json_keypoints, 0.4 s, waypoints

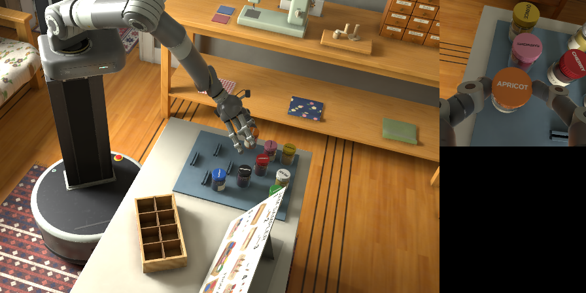R 425 593 893, 44 58 -69, 85 -52 10, 44, tips 0 -36 176, 30 114 166, 0 32 178, -30 111 168. Base. Camera 1603 -92 2087, -65 31 -69, 35 93 8
{"arm": {"points": [372.1, 524.4, 976.0, 397.7, 610.1, 889.8, 451.8, 576.8, 896.4], "thumb": [0.0, -35.6, 175.8], "index": [30.3, 114.4, 165.6], "middle": [0.0, 31.6, 177.7], "ring": [-30.3, 111.3, 167.6]}, "base": [0.0, 0.0, 0.000]}

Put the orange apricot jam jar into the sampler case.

{"arm": {"points": [389.0, 497.1, 1055.3, 420.5, 578.2, 969.1, 462.1, 552.9, 974.3], "thumb": [0.0, -19.8, 171.8], "index": [30.3, 106.0, 171.1], "middle": [0.0, 10.4, 171.3], "ring": [-30.3, 101.4, 173.5]}}
